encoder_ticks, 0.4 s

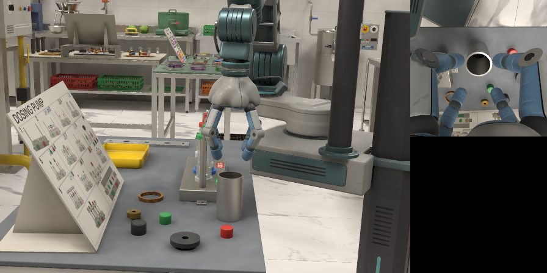R joints 12 -117 19 103 0 59 32, 121 335 160, 1 0 -100, 28 96 0, 67, tips 0 -43 158, 43 0 157, 0 43 157, -43 0 157. Torso joints 594. Base. Camera -407 1343 463, 49 -84 -24, -86 -51 3
2180,714,2267,3215,2053,2714,2408,67,0,-43,158,43,0,157,0,43,157,-43,0,157,594,0,0,2048

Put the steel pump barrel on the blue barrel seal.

2186,710,2277,3231,2052,2683,2406,67,0,-43,158,43,0,157,0,43,157,-43,0,157,594,0,0,2048
